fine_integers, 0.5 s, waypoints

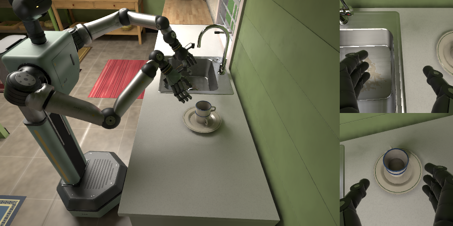R 733 -3 189, 68 -14 -72, -20 -98 0, 100, tips 0 -60 145, 23 59 147, 0 58 147, -23 58 147. L 763 269 172, 59 -7 -81, -12 -99 0, 101, tips 0 60 145, 23 -59 147, 0 -59 147, -23 -58 147. Camera 675 -858 815, -3 74 -67, 100 4 0
73313,-318,18861,28342,-2808,11371,10024,0,-6007,14488,2303,5855,14700,0,5787,14704,-2303,5782,14703,76307,26946,17167,29439,-1691,9638,10118,0,5994,14485,2303,-5852,14654,0,-5894,14680,-2303,-5828,14653

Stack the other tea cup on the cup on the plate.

72623,-179,19618,28327,-2822,11317,10141,0,-6065,14478,2303,5888,14695,0,5764,14695,-2303,5774,14692,76330,26939,17149,29456,-1699,9636,10149,0,6072,14478,2303,-5815,14606,0,-5931,14601,-2303,-5894,14619
